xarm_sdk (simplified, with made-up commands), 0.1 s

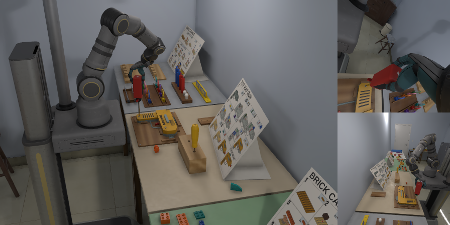R 276 271 227, 0 1 -100, -79 62 1, 35, tips 5 13 104, 21 59 105, 6 63 105. Base. Camera 91 -1343 901, 18 87 -46, 98 -21 -1
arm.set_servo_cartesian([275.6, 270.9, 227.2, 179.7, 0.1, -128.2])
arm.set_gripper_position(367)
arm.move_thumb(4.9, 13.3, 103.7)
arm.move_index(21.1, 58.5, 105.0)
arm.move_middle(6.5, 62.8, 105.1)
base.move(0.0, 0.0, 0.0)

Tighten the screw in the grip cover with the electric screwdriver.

arm.set_servo_cartesian([277.2, 270.9, 230.5, 180.2, 0.0, -118.1])
arm.set_gripper_position(217)
arm.move_thumb(26.8, 53.4, 87.7)
arm.move_index(17.6, 39.8, 98.5)
arm.move_middle(4.2, 42.4, 98.0)
base.move(0.0, 0.2, 0.0)
